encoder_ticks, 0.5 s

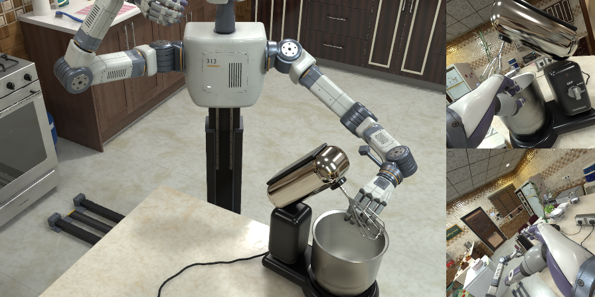R joints 95 50 -21 119 -86 77 -77, 374 -122 633, 7 96 -28, 99 -3 15, 96, tips 15 -12 123, 21 106 124, 4 106 125, -13 107 122, -28 104 102. L joints 53 44 -28 58 109 -55 -49, 727 338 173, 34 -51 -79, -71 42 -57, 0, tips 18 -52 121, 22 -67 125, 5 -59 124, -13 -58 120, -27 -69 109. Torso joints 810. Base. Camera 1720 -14 1082, -82 0 -57, 0 100 0
3133,2619,1807,3398,1069,2922,1171,96,15,-12,123,21,106,124,4,106,125,-13,107,122,-28,104,102,2651,2544,1731,2710,3287,1417,1493,0,18,-52,121,22,-67,125,5,-59,124,-13,-58,120,-27,-69,109,810,0,0,2048

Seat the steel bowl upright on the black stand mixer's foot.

3133,2620,1808,3399,1070,2922,1172,96,15,-12,123,21,106,124,4,106,125,-13,107,122,-28,104,102,2655,2538,1730,2702,3285,1417,1488,0,10,-75,106,21,-49,119,5,-49,118,-13,-57,120,-27,-68,109,810,0,0,2048
